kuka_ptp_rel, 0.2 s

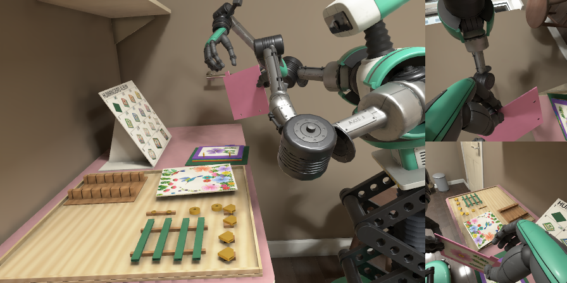R joints 103 40 -39 75 108 -106 9, 530 -176 326, -42 29 -86, 67 74 -8, 39, tips 15 20 124, 21 73 125, 4 74 125, -12 75 122, -27 77 109. L joints 87 37 -49 125 102 -57 -80, 415 -80 263, 56 -66 -50, 77 64 1, 0, tips 15 -39 123, 21 -50 125, 4 -49 125, -12 -47 121, -27 -48 108. Torso joints 134. Base. Camera 385 1025 385, 17 -95 -26, -99 -16 -7

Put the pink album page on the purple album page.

R: PTP_REL {A1 -0.80, A2 0.46, A3 0.30, A4 1.17, A5 0.24, A6 0.46, A7 0.01}
R: GRIP(37.5)
R: SET_thumb({thumb_x 0.0, thumb_y 2.7, thumb_z 0.0})
R: SET_index({index_x 0.0, index_y -1.9, index_z -0.1})
R: SET_middle({middle_x 0.0, middle_y -1.7, middle_z 0.5})
R: SET_ring({ring_x 0.0, ring_y -2.4, ring_z 0.0})
R: SET_little({little_x 0.0, little_y -1.9, little_z 0.0})
L: PTP_REL {A1 0.07, A2 -0.05, A3 -0.03, A4 0.05, A5 -0.08, A6 0.00, A7 0.13}
L: GRIP(0.4)
L: SET_middle({middle_x -0.1, middle_y -2.2, middle_z 2.0})
